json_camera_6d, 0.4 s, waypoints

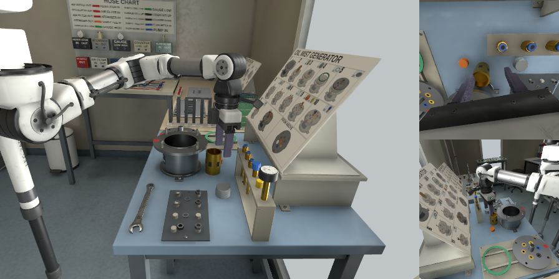R 39 21 681, -6 91 40, 26 40 -88, 66. Camera 1237, 5 -92 -40
{"arm": {"position": [0.039, 0.021, 0.681], "rotation": [0.963, -0.056, 0.262, 0.262, 0.402, -0.877], "gripper": 0.066}}

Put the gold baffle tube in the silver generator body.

{"arm": {"position": [0.034, -0.001, 0.699], "rotation": [0.891, 0.246, 0.380, 0.263, 0.402, -0.877], "gripper": 0.066}}
